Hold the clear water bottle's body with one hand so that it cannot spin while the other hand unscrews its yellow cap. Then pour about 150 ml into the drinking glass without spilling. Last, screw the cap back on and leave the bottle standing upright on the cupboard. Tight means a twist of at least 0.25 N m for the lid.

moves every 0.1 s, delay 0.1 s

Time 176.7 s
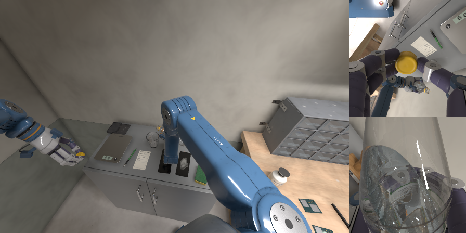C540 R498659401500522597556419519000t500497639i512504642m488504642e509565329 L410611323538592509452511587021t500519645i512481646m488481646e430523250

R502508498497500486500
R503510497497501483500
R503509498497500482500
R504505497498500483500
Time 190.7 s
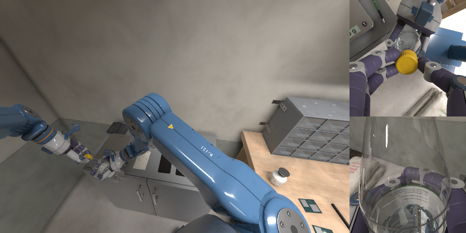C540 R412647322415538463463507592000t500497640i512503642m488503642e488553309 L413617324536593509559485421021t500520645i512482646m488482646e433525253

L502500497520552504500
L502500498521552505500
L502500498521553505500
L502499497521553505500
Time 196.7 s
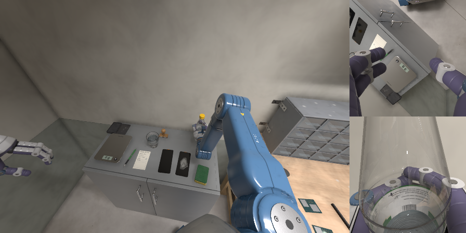C540 R547651411510501600600498490000t500497640i512503642m488503642e556569340 L389601307536593508416537459060t500539645i512462646m488462646e417519236

R512517508499506502500
R505515502
R501512499
R501508498
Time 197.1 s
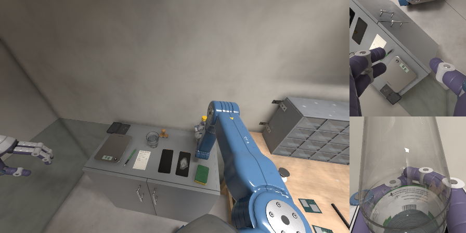C540 R551659414517502599599500483000t500497640i512503642m488503642e550576341 L389601307536593508416537459060t500539645i512462646m488462646e417519236

R501504498
R501502498
hold
hold
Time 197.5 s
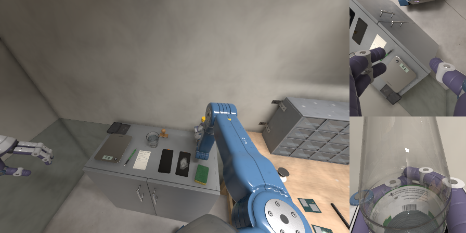C540 R551660415517503599599500483000t500497640i512503642m488503642e549578341 L389601307536593508416537459060t500539645i512462646m488462646e417519237

hold
hold
hold
Rt500519488i500487494m500487494
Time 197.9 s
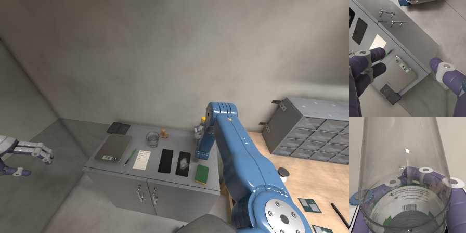C540 R551660415517503599599500483000t500497640i512503642m488503642e549578341 L389601307536593508416537459060t500539645i512462646m488462646e417519237

R502502498500501500500t500510495i500494497m500494497
Rt500499500i500501500m500501500
Rt500498500i500502500m500502500
Rt500496500i500504500m500504500
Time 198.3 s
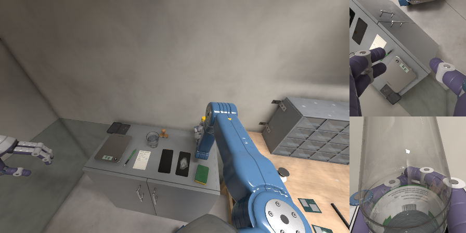C540 R551660415517504598598501483000t500495641i512504642m488504642e549577341 L389601307536593508416537459060t500539645i512462646m488462646e417519237

Rt500487502i500514502m500514502
Rt500469503i500532503m500531503
Rt500453502i500548502m500548502
Rt500461502i500541502m500539502
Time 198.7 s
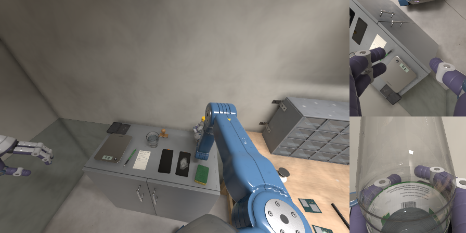C540 R551661414517504598598501483031t500475644i512523645m488523645e548578341 L389601307536593508416537459060t500539645i512462646m488462646e417519236

Rt500478501i500523501m500523501
Rt500494500i500506500m500507500
hold
hold
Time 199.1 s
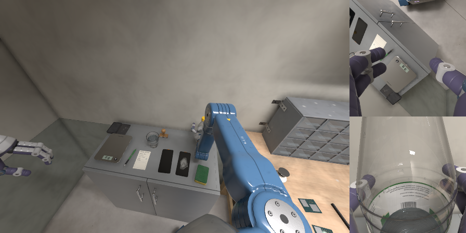C540 R551661414517503598598501483091t500446645i512554646m488553646e548578341 L389601307536593508416537459060t500539645i512462646m488462646e417519236

R500495493
R497489483
R495483475501501500500
R494479471
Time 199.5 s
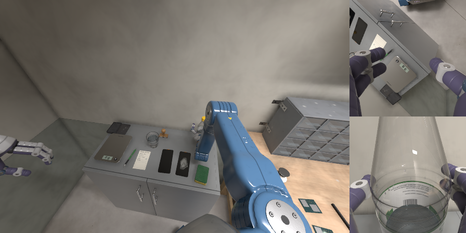C540 R549658410517503598598501483090t500446645i512553646m488553646e548576341 L389601307537593508416537459060t500539645i512462646m488462646e417519236

R492476471498504500500
R491473472495508501500
R490471475492511503500
R490469477491513504500
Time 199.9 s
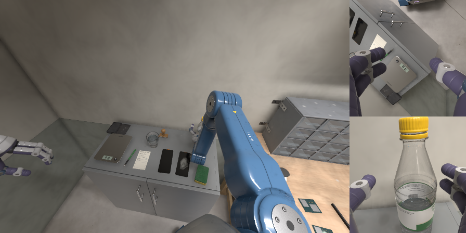C540 R545649399525508597597501475090t500446645i512553646m488553646e548566340 L389601307536593508416536459060t500539645i512462646m488462646e417519236

R488467475490513503500
R484464470491513503500
R483465467492512503500
R483466467492511503500
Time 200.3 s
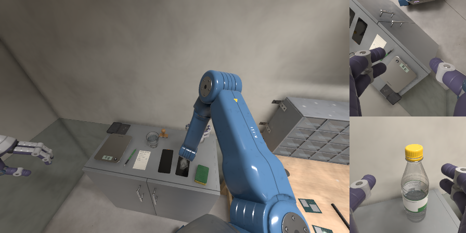C540 R539636388540522589591502458090t500446645i512553646m488553646e538546334 L389601307536593508416536459060t500539645i512462646m488462646e417519236

R485470472493510503500
R488475477494508503500
R493484485496506502500
R498493493
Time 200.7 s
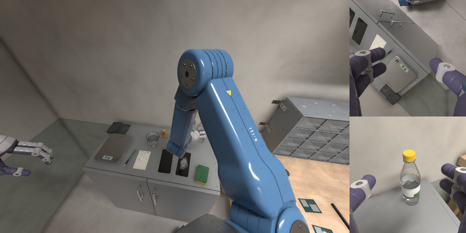C540 R533625377549532581585501448090t500446645i512553646m488553646e522528318 L389601307537593508416537459060t500539645i512462646m488462646e417519236

R501499498
hold
hold
hold
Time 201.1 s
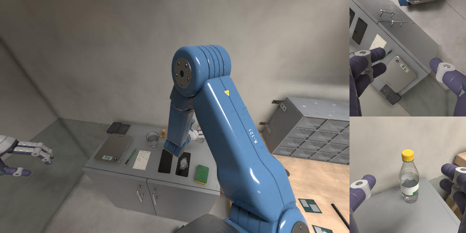C540 R533624376551533580584501446090t500446645i512553646m488553646e518525314 L389601307536593508416536459060t500539645i512462646m488462646e417519236

hold
hold
hold
hold
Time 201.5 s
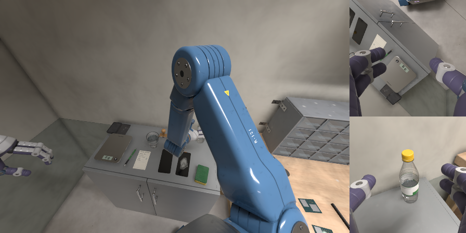C540 R533624376551533580584501446090t500446645i512553646m488553646e519525314 L389601307536593508416537459060t500539645i512462646m488462646e417519236

hold
hold
hold
hold
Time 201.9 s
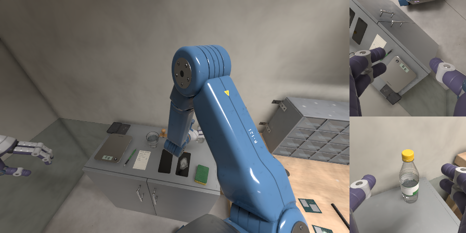C540 R533624376551533580584501446090t500446645i512553646m488553646e519525314 L389601307537593508416537459060t500539645i512462646m488462646e417519236

hold
hold
hold
hold
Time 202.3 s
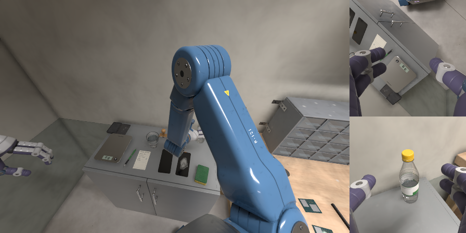C540 R533624376551533580584501446090t500446645i512553646m488553646e519525314 L389601307536593508416537459060t500539645i512462646m488462646e417519236

done
